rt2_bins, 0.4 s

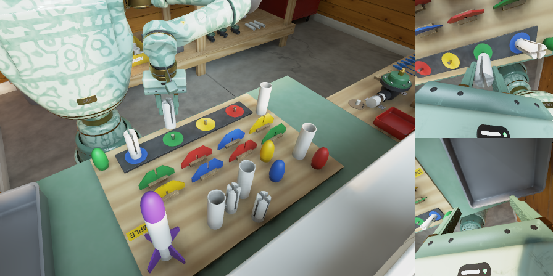R 477 -254 249, 0 0 -100, 0 -100 0, 110. L 342 215 150, -1 0 -100, -32 -95 0, 33. Base. Camera 909 68 620, -63 30 -71, 43 90 1

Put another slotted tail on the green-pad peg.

0 128 128 128 128 128 128 0 127 130 127 128 128 128 255 128 128 128
